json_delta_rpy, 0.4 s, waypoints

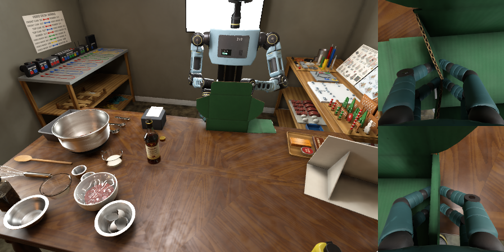R 524 -117 923, 65 6 -76, 9 -100 0, 4, tips 19 -17 128, 19 3 128, -19 3 128, -19 -18 128. L 492 101 912, 35 0 -94, -1 -100 -1, 0, tips 20 2 128, 19 -10 129, -19 -7 128, -19 6 128. Base. Camera 1548 -12 1581, -81 -16 -56, -19 98 -1

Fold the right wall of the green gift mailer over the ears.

{"right": {"position": {"x": 0.1, "y": 4.0, "z": -11.1}, "rotation": {"roll": -0.1, "pitch": 1.0, "yaw": -0.8}, "grip": 0.00, "thumb": {"thumb_x": -0.4, "thumb_y": 5.8, "thumb_z": -1.8}, "index": {"index_x": 0.0, "index_y": -10.8, "index_z": -5.9}, "middle": {"middle_x": 0.0, "middle_y": -10.8, "middle_z": -4.9}, "ring": {"ring_x": 0.0, "ring_y": 1.5, "ring_z": 0.2}}, "left": {"position": {"x": -0.3, "y": 0.4, "z": -13.7}, "rotation": {"roll": -0.4, "pitch": 1.3, "yaw": -0.2}, "thumb": {"thumb_x": -1.6, "thumb_y": -22.9, "thumb_z": -15.5}, "index": {"index_x": 0.0, "index_y": 36.0, "index_z": -24.7}, "middle": {"middle_x": 0.0, "middle_y": 31.0, "middle_z": -22.5}, "ring": {"ring_x": 0.0, "ring_y": -30.1, "ring_z": -22.4}}, "base": {"forward": 0.2, "left": 0.0, "turn_left": 0.0}}
